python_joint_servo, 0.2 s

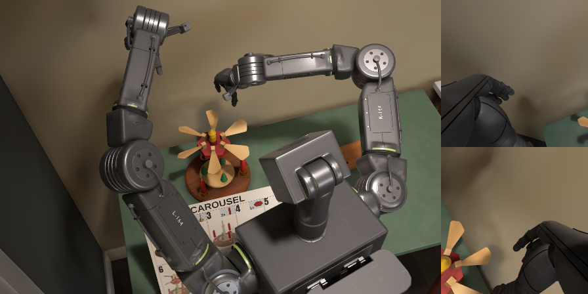R joints 115 35 -104 102 75 -66 63, 573 -87 350, 4 0 -100, 98 17 4, 37, tips 13 5 105, 13 73 106, 5 37 62, -8 34 55, -18 33 50. L joints 145 16 -121 62 118 -77 38, 581 101 587, 0 0 -100, -100 0 0, 81, tips 13 10 103, 18 -89 104, 3 -90 105, -11 -90 102, -24 -88 86. Torso joints 723. Base. Camera -310 340 1439, 54 -24 -80, -48 -87 -6
right.servo_j([2.015, 0.614, -1.823, 1.781, 1.315, -1.145, 1.091])
right.gripper.move(0.037)
right.move_thumb(0.013, 0.005, 0.105)
right.move_index(0.013, 0.073, 0.106)
right.move_middle(0.005, 0.037, 0.062)
right.move_ring(-0.008, 0.034, 0.055)
right.move_little(-0.018, 0.033, 0.050)
left.servo_j([2.529, 0.279, -2.104, 1.081, 2.054, -1.344, 0.664])
left.gripper.move(0.081)
left.move_thumb(0.013, 0.010, 0.103)
left.move_index(0.018, -0.089, 0.104)
left.move_middle(0.003, -0.090, 0.105)
left.move_ring(-0.011, -0.090, 0.102)
left.move_little(-0.024, -0.088, 0.086)
torso.move(0.723)
base.move(0.000, 0.000, 0.000)

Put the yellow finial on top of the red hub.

right.servo_j([2.025, 0.680, -1.814, 1.748, 1.356, -1.140, 0.980])
right.move_thumb(0.013, 0.006, 0.105)
left.servo_j([2.528, 0.280, -2.104, 1.080, 2.054, -1.344, 0.663])
